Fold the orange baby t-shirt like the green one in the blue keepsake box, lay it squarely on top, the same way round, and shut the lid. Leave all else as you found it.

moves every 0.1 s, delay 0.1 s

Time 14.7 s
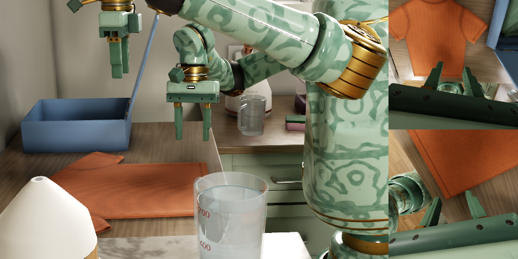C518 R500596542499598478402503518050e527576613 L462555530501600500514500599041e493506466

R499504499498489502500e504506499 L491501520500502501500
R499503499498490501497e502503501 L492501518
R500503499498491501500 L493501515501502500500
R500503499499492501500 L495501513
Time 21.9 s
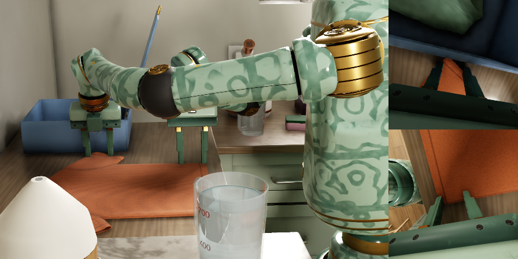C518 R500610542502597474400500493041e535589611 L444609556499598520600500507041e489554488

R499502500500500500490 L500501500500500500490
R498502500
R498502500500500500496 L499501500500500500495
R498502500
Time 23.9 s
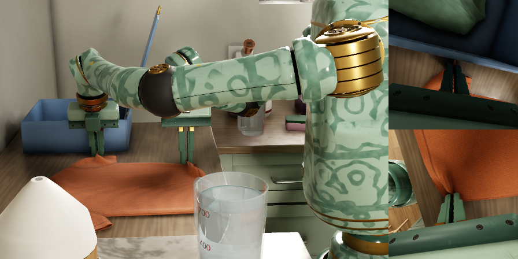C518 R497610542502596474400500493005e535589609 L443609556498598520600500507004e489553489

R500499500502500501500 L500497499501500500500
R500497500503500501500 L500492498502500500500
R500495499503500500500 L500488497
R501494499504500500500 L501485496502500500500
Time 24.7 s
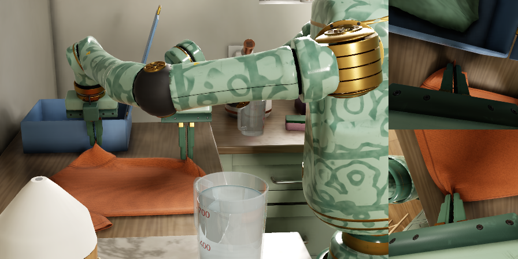C518 R497606541501599483400500493004e529582609 L443601553498597526600500507004e487551482

R501492496506500500500 L502482488503500500500
R501492495507500500500 L502481486504500500500
R502492493507500500500 L502482484505500500500
R502492492508500500500 L502483482504500500500
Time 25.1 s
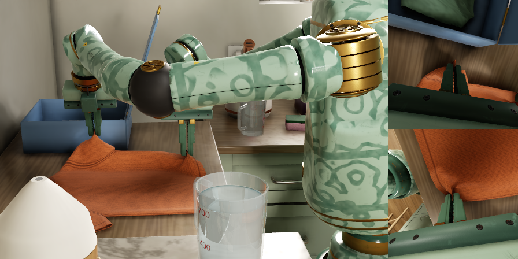C518 R497603539500600493400500493004e523573608 L444593548498595531600500507004e487549474

R502493491508499501500 L502486480504500500500
R502495491508500501500 L502489480505500500500
R502496491508500500500 L503492479505500500500e504499473
R501496491509500500500 L503493478504500500500
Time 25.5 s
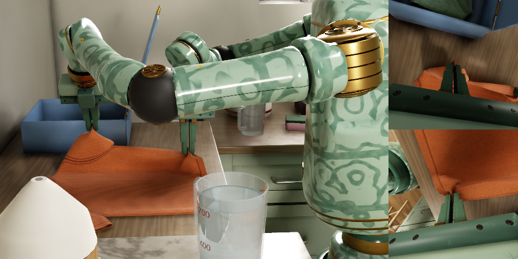C518 R498601536500600506400500493004e518564601 L445587539497592538600500507004e488548462

R502497491509500501500 L502494478504500500500
R502497491508500501500e494478481 L502497479504500500500
R501498491507500500500 L502499480504500500500
R501499492507500500500 L502500481504500500500
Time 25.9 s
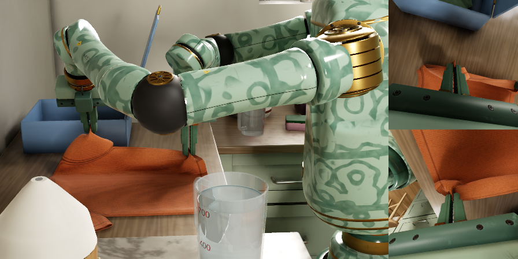C518 R498599532499598519400500493004e515554593 L446585529497590544600500507004e490549451

R502500492507500501500 L501501483504501500500
R502500493507500501500 L501503484503500500500
R502501494506500501500 L502504486503500500500
R501501494505500501500 L501505487503500500500
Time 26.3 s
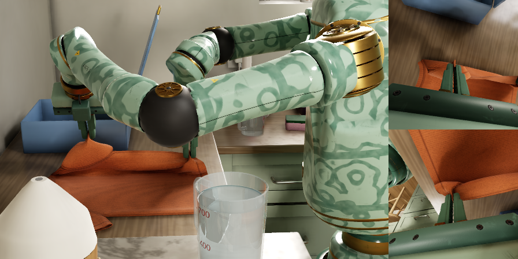C518 R499600529498596529400500493004e514549585 L446586522496587548600500507004e494551443

R501501495505500500500e500489485 L501505489502500500500
R501501495504500500500e501489489 L501504492502500500500
Re500494493 L501501495
hold
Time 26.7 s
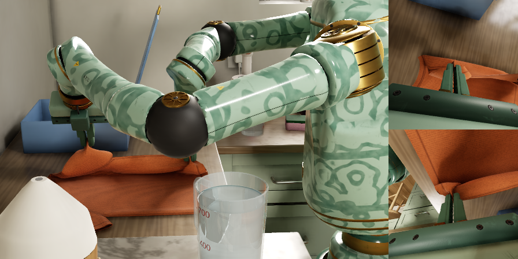C518 R499600526497593535400500493004e515545578 L446588518496586552600500507004e497553438

hold
L500500500
hold
hold
hold
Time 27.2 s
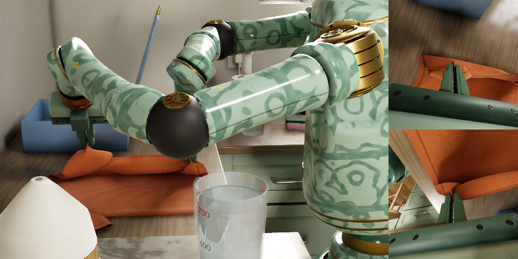C518 R499600526497594535400500493004e515544578 L446589517496586551600500507004e497553437

hold
R501499503498500500500 L500498504499500500500
R500498506496500500500 L500496508
R499498510494500499500 L500495511498500500500
R500499510492500499500 L500496512497500500500
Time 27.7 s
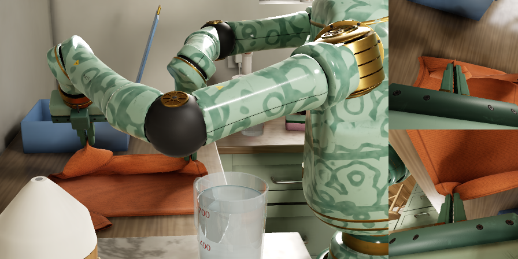C518 R499600528497595532400499493004e514545581 L446588519497586551600500507004e496553439

R500500511491500499500 L500497514497500500500
R499500512491500500500 L500497515497500500500
R499500513491500500500 L500497516497500500500
R499501514490500499500 L500498517497500500500
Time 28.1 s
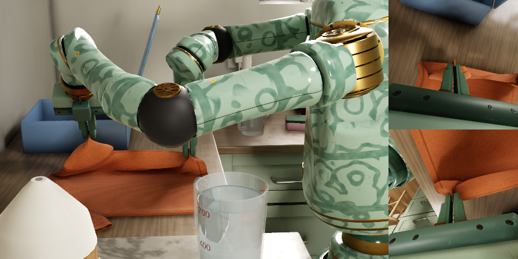C518 R498600532498598520400500493004e514550593 L446587525497588547600500507004e493551445

R499503515489500499500 L499499517497500501500
R499505515489500499500 L499500517497500500500
R499507513490500499500e513527525 L500501517498500500500
R499508511490500499500 L500503517498500500500
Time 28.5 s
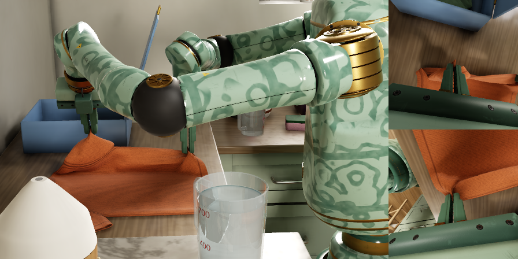C518 R498601539500600504400500493004e517558606 L445587532497590543600500507004e490550453

R500508509491500500500 L499505516498500500500
R500509508493500500500 L499506516498500500500
R500509506495500499500 L500506514498500501500
R500509505495500499500 L500506512498500501500
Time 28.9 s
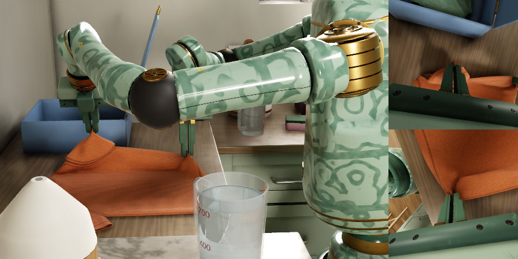C518 R497605543500600490400500493004e523569614 L445589540498592540600500507004e488549460

R500508504495501500500 L500506511498500500500
R500507503496501500505 L500505509
R501504501 L500503505
R503501500500499500508
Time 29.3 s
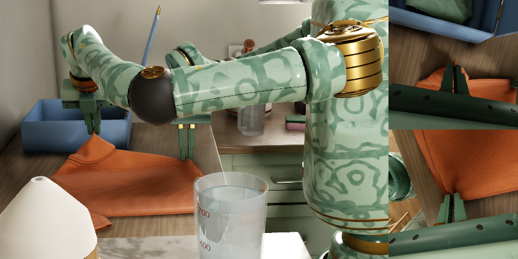C518 R497609545501599483400500494009e527574617 L444592545498593537600500507004e487550466

R504500500
R504500500500500501508
R504500500
R503500500500500500509
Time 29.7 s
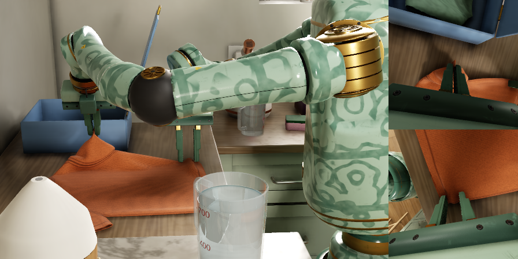C518 R498609545501598483400500493025e528575617 L444592545497593538600500507004e487550466

R503500500
R504500500500500500508
R504499500
R503499500
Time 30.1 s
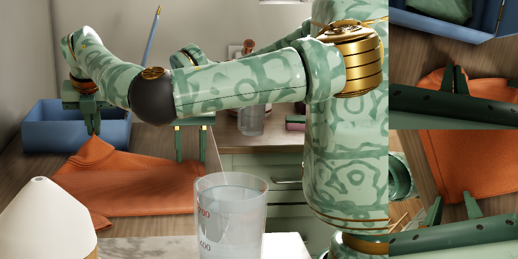C518 R500609545501598483400500493042e528575618 L444592545497593538600500507004e487550466

hold
R501500500
hold
hold
R501495500500502499500
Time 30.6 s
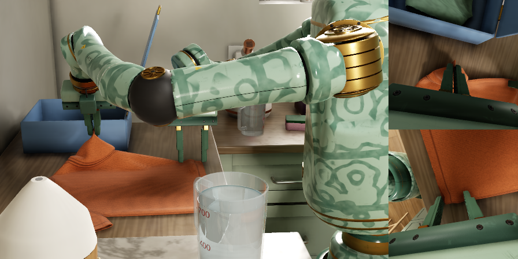C518 R500609545501598483400500493042e528575618 L444592545497593538600500507004e487550466

R501492500501505499500
R501491500501506499500
R501491500501505499500
R501492500501505499500e497495500
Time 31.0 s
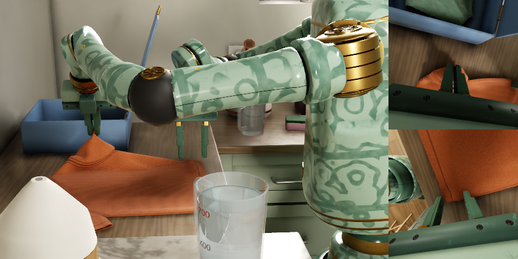C518 R500606545501599484400501500042e527572619 L444592545497593538600500507004e487550466

R501493500500506499500
R501495500501508499500
R501497500501510499500
R501498499501513499500
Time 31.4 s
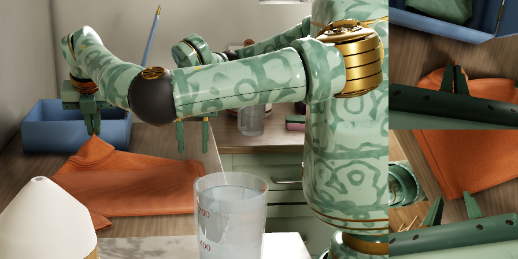C518 R501604545501599485401502511042e525570619 L444592545497593538600500507004e487550466

R501498500502515499497
R501498500502515498500
R501498500501515498500
R501498500501515498500e498495499
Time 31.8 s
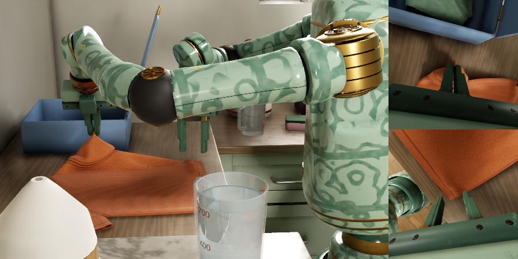C518 R501603545500599487406504533039e524566619 L444592545497593538600500507004e487550466

R501498500502515499500
R501498499502515499500
R501499499501515498500
R501499500501516498500
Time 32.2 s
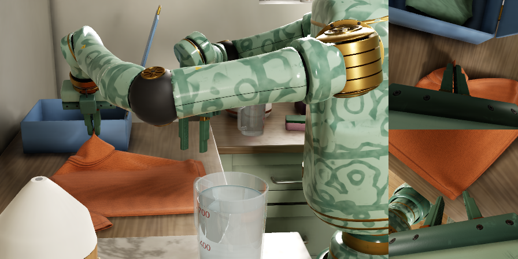C518 R501603545499599489414505551039e522563619 L444592545497593538600500507004e487550466

R501499500502516499497
R502499499502515499500
R502498499501515498500e498495498
R502499500501515498500
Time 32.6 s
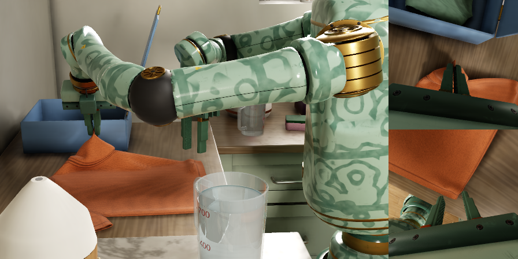C518 R501603545499600492431505572036e521559618 L444592545497593538600500507004e487550466

R502499500501515498500
R501499500502515499500
R501499500502514499500
R501500500501513499500
